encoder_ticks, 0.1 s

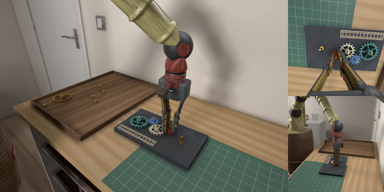R joints 23 44 18 71 0 48 -48, 683 -282 885, 0 0 -100, -42 91 0, 17. Torso joints 247. Camera 316 -639 1277, 51 72 -48, 82 -57 0
2315,2544,2248,2853,2048,2592,1502,17,247

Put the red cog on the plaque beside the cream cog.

2315,2545,2248,2853,2050,2594,1501,32,247
